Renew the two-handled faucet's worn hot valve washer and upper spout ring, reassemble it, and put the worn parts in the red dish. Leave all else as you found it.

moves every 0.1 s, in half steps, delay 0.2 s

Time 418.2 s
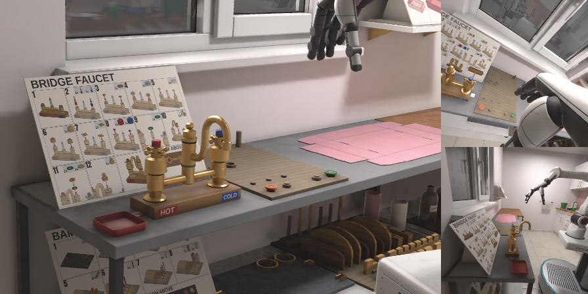C515 R563555643501600500460500592137t521485675i530648677m506649678r482650673l460647646e642502533

hold
B505502500
B517505500
R499500501 B532510500
R497502506 B543513500
B546514499
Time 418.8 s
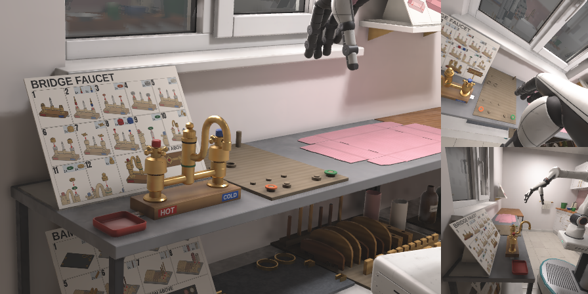C515 R558555648500600501460499592137t521484675i530648677m506649678r482650673l460647646e638502538

B540512499
B527509500
B512504500
hold
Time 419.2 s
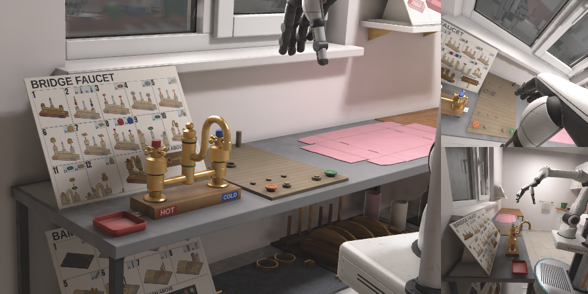C515 R546555662501600500460500592137t521484675i530649677m506649678r482650673l460647646e626502552

hold
hold
hold
hold
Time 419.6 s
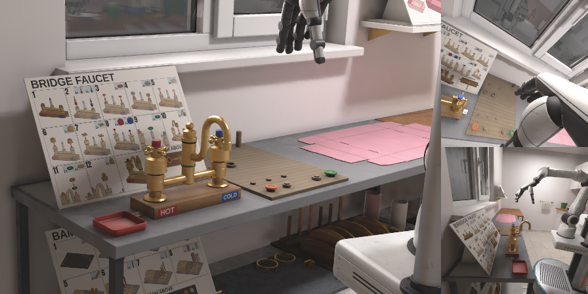C515 R546555662501600500460500592137t521484675i530649677m506649678r482650673l460647646e626502552

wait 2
Rr500498500
Ri502500500m501500500r500472500l501489505
Ri503500500m502500500r501427480l505450508
Ri503500500m503500500r503415438l510415480
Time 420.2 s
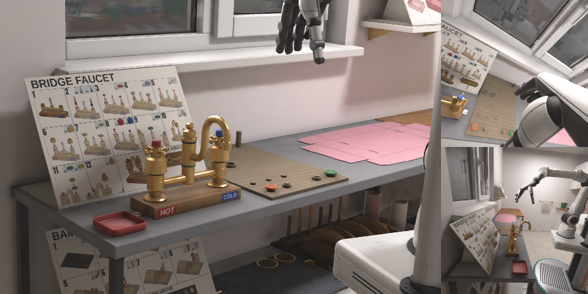C515 R546555662501600500460500592137t521485675i530648677m506649678r482640673l460644648e626502552

Rr503447427l509427438
Rr502485454l505468436
Rl501497467
Rr501500497l500502490
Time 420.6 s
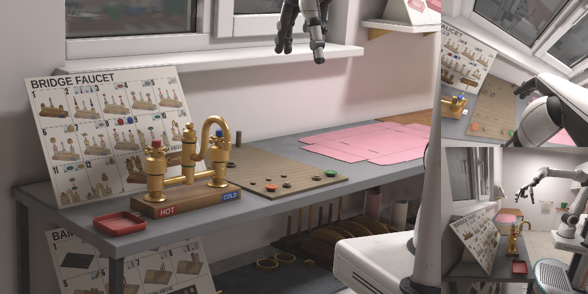C515 R546555662501600500460500592137t521484675i533648677m509649678r485557600l470553595e626502552

R500500500t500502501i500494501m500497500r500501494l500501496
R493502498500496500500t500508501i500489501m500492500
R485504495500490500500t500513501i500486500m500488500
R471508492500482500500t500513501i500489500m500488500
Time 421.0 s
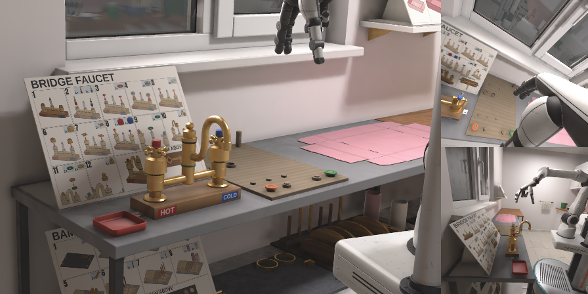C515 R546555662501600500460500592137t521485675i533644678m509647678r486557595l470556585e626502552

R457512489500476500500i500489500m500488500
R447516487499470501500i500488500m500488500
R440516485499466501500i500488500m500488500
R437518485500464503500t500502498i500488500m500488500
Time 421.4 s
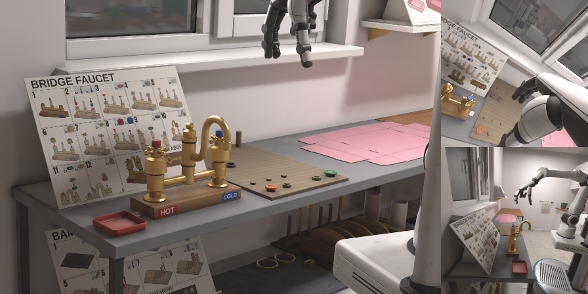C515 R537558660502600500444501583104t522501679i533624678m509629678r486557594l469556585e624501556

R438518484500464503500t500508499i500488500m500488500
R438516484500464503500t500511500i500488500m500488500
R438516484500464503500t500512500i500488500m500488500
R438518484500464503500t500512500i500488500m500488500
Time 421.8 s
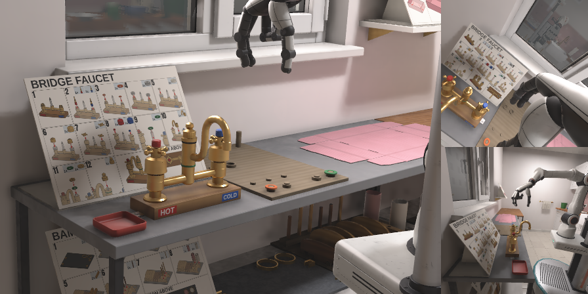C515 R523562657502600501424501564082t522508676i533608678m509613678r486557594l469556585e619500562

R438518484498466504500t500512500i500488500m500488500
R437516485498466504500t500512500i500495500m500488500
R438516484500464503500t500511500i500495500m500495500
R438518484500464503500t500511500m500495500
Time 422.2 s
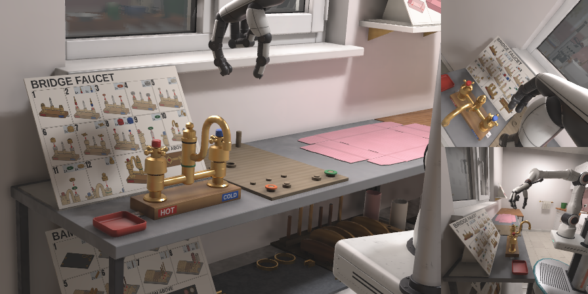C515 R508566654502600501409501542051t522523677i533594678m509597678r486557594l469556585e612499570

R438516484498464504500t500512500
R447514487498470504500t500511500m500497500
R457512489498474504500t500509498i500494499m500494498r500500498l501500498
R469508490500482503500t500501500i500499500m500499500r500499500l501500500
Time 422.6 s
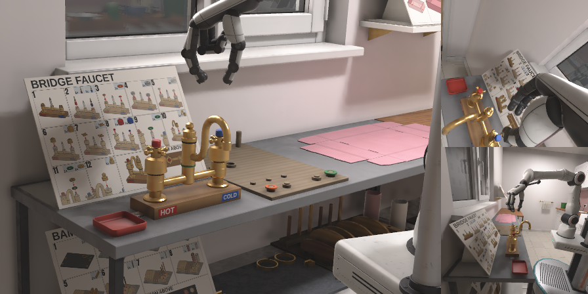C515 R495570651501600501401501517033t522538677i533592678m509592678r486557594l469556585e603501579

R480504494499488501500t500503499i500498499m500499499r501500500
Rt501514497i499495498m500495498r500501497l500500498
Rt499500500i500501500m500501500r500501500l500499500
Rt500505499i500499500m500498500r500500499l500500499
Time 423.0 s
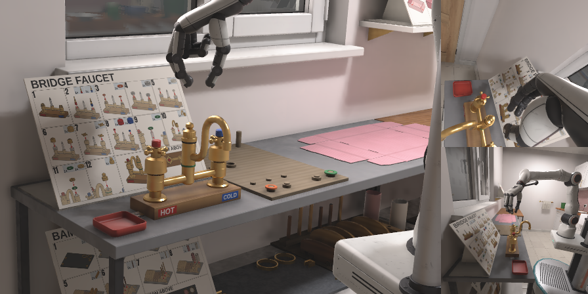C515 R490571650501600501400501507021t522546675i533587677m509588676r486557593l470556584e598502582

R503498500t499493502i501505501m500505502r500500502l500500502
Rm500503501
hold
R504496499
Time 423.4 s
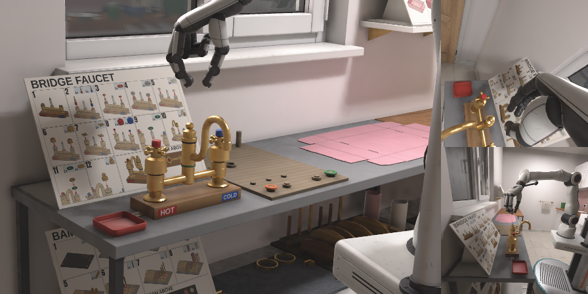C515 R490571650500600500400500507023t521545676i533589677m509589677r486557593l469555584e599502582

hold
hold
hold
R496504490
R487512480
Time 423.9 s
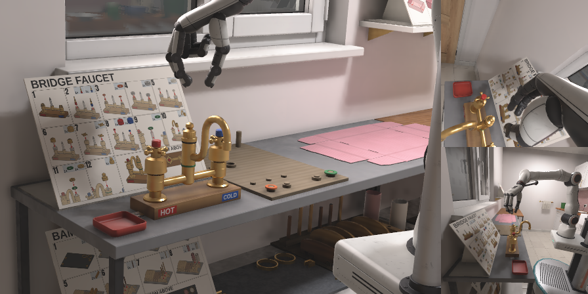C515 R490571650500600500400500507028t521543676i534591678m509591678r486558594l469555585e599502582

R473524468500498500500
R461534455
R450542443
R446546436500498503500
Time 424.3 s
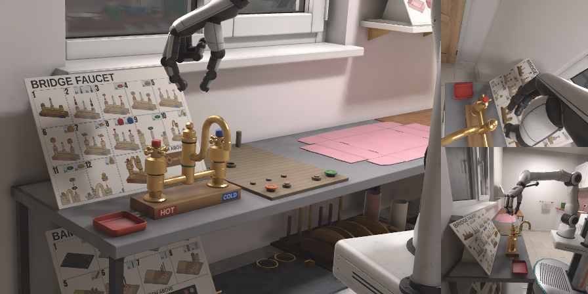C515 R485575645501600500400501507028t521542676i534591678m509591678r486558594l469555585e597502582

R450560440
R458570452
R476572471
R492568486
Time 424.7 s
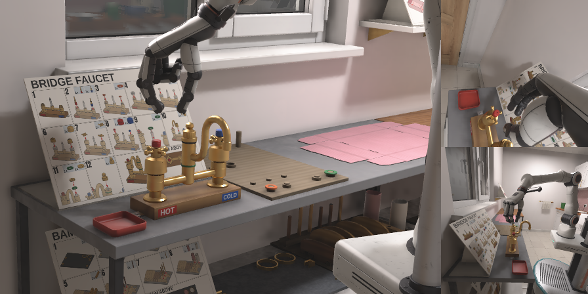C515 R474585634501600500400501506028t521542676i534591678m509591678r486558594l469555585e593503582

R500550497
R503532500
R503514500
R503502500500500500500
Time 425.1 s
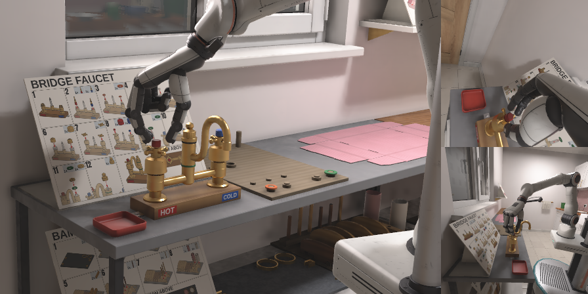C515 R471600630500600500400500506028t521542676i534591678m509591678r486558594l469555585e588504583

hold
hold
hold
R500500497t500503500i500498500m500497500
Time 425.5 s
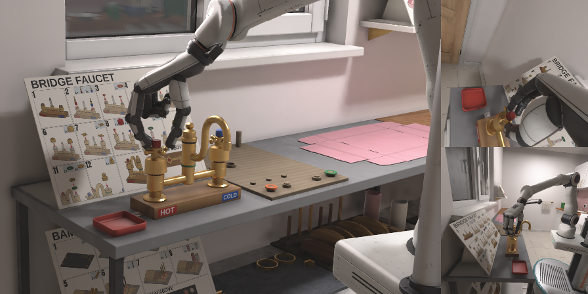C515 R471601630500600500400500506028t521542676i534591678m509591678r486558594l469555585e588504583

R499500496t500505500i500496500m500496500
Rm500496500
Rt500504500i500496500m500496500
Rt500503500i500496500m500496500
Rt500503500i500496500m500496500
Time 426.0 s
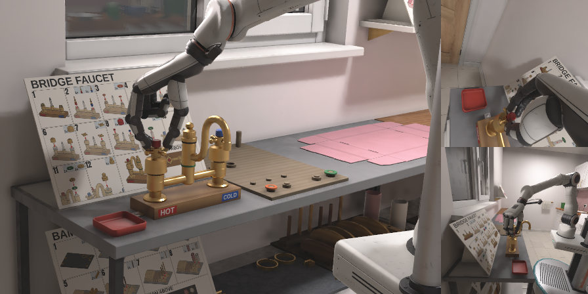C515 R470601629500600500400500506019t521547676i534588678m509586677r486558594l469555585e588504583

Rt500503500i500495500m500496500
Rt500499500i500495500m500501500
Ri500497500
Rt501509497i499496498m500496498r500500499l501500498
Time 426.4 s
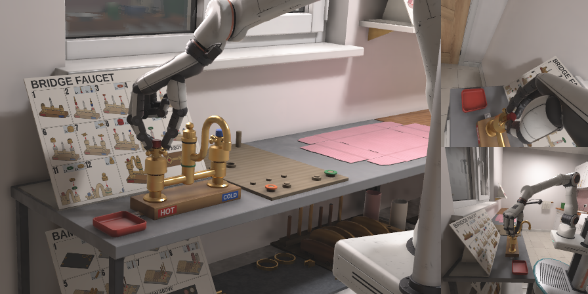C515 R470601629500600500400500506013t521549677i534584678m509582678r486558594l469555585e588504583

Rt502519495i498492497m500491497r500500496l501501496
Rt502525491i497488495m499488495
Rt501516495i498491497m500493497r500500496l501501496
Rt501514495r500500496l501501496
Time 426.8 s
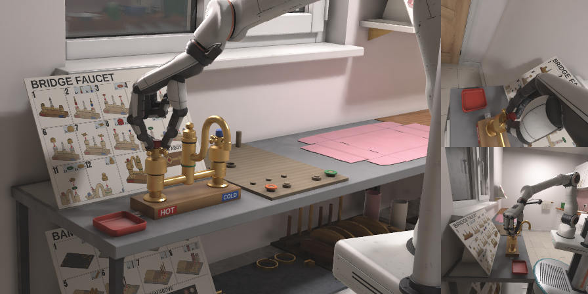C515 R470601629500600500400500506009t522552676i534583678m509581677r486558591l470556582e588504583

Rr500500496
R501496499r499501496l500501497
R501494499r499501496l500501497
R501492499
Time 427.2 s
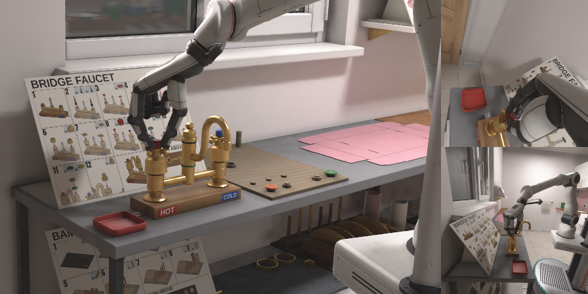C515 R470601629500600500400500506009t521552676i534583678m509581677r486558586l470557578e588504583

Rt502516495m499493497r500501496l500501497
R503490500t503519494i498490496m499491496l500501497
Rt503521493i497489496m499490496r500502498
R501488501t503522492m500490495r500502499
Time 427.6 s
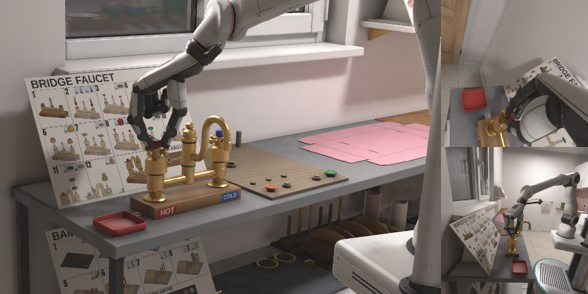C515 R470601629500600500400500506009t521552676i534583678m509581677r486558582l469559574e588504583

Ri497488496
R503490500r499501499
Rt502515495i498491497m499494498r499501499
Rt502514496
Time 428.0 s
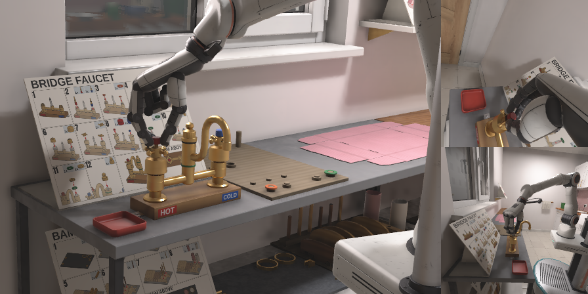C515 R470600630500600500400500506009t521552676i534583678m509580677r486560580l469559572e588504583

hold
R501498499m500494497
hold
R503496500
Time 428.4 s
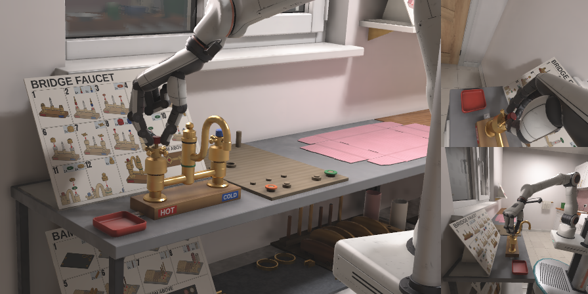C515 R470600629500600500400500506009t521552676i533583678m508580677r485561579l469559572e588504583

R504484499t501511496i499493497m500496498
R504468502t501509497i499494498m500497499
R511450509t501508498
R523440522t501508498i499495499
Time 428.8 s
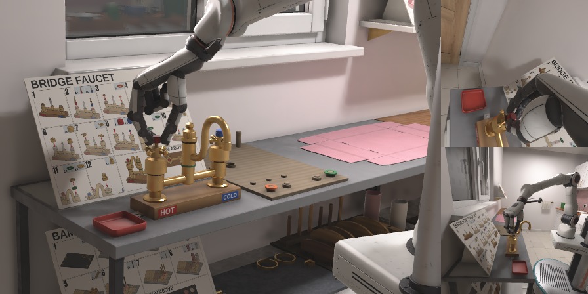C515 R470597629500600500400500506009t521552676i534583678m508581677r485561579l469559572e589504582

R545450545
R564470566t501509497
R572488578t501510497i499494498
R574496579
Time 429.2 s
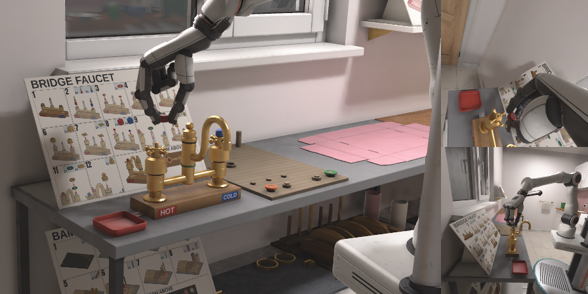C515 R475588634500600500400500506010t521551676i534583678m508581677r485561579l469559572e593503582

R575502578
R576500579
R575500580
R574502579
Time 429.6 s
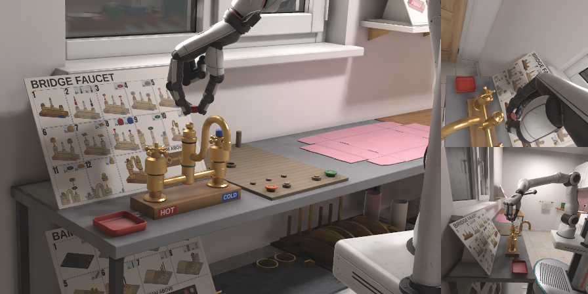C515 R493586653499600500400499506010t521552676i534583678m508581677r485561579l469559572e598502585

R572518575
R573536569
R563562553
R550580539
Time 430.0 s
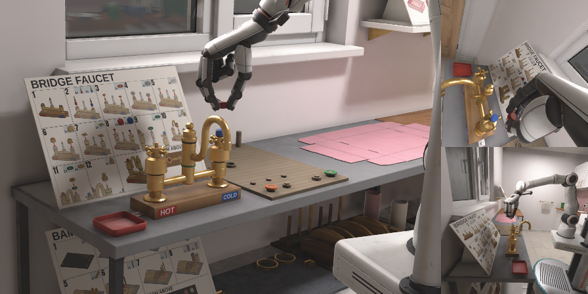C515 R509589669500600500400500505010t521552676i534583678m508581677r485561579l469559572e599503590

R542592527
R536592521
R532582517
R528570512
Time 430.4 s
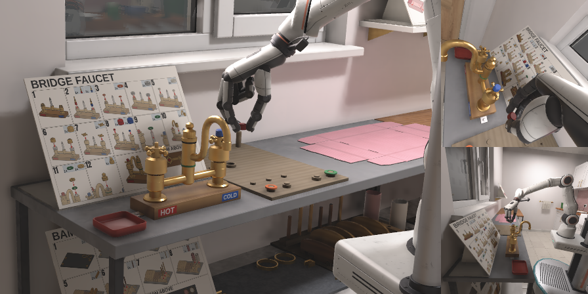C515 R518604676500600499400500505010t521552676i534583678m508581677r485561579l469559572e598505595

R522548509
R514530506t502507498i499496498
R507512502t501506499i499496499
Rt501505499m500497499
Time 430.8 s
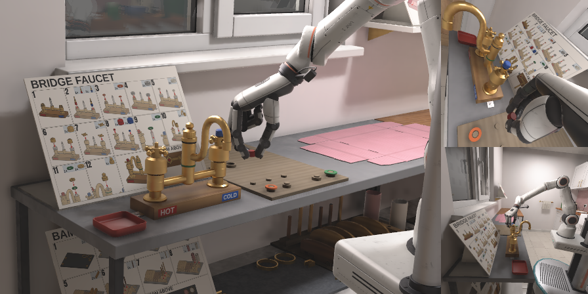C515 R524620680500600499400500505010t521552676i534583678m508581677r485561579l469559572e597507601

Ri499496499
Rt501506498
hold
hold
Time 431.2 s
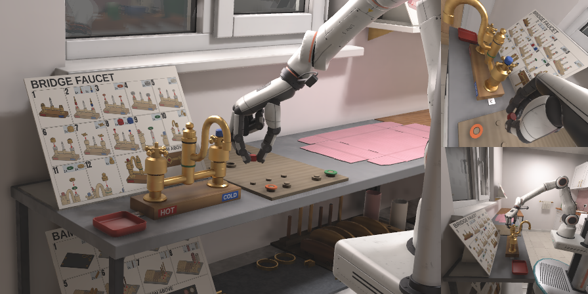C515 R525621680500600500400501506010t521551676i534583678m508581677r485561579l469559572e597508602

R503512497
R504526493
R506542489
R508550488
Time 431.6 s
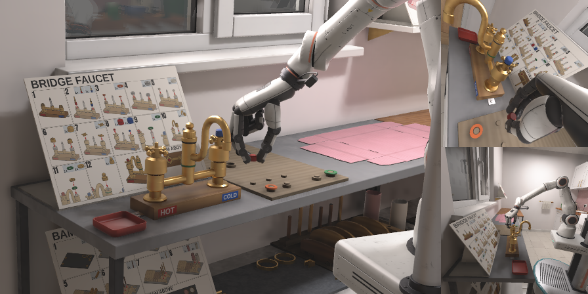C515 R525623680501600500400501506010t521551676i534583678m508581677r485561579l469559572e596508603

R505544490
R503528494501500501500t501507498m500497498
R503512497t501509498m500496498
hold
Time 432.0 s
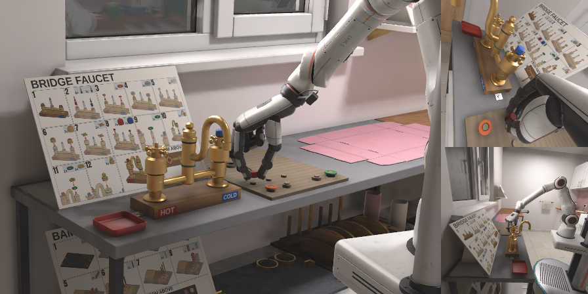C515 R525633678501600500400501505010t521551676i534583678m508581677r485561579l469559572e595510606

hold
Ri499495498
hold
hold
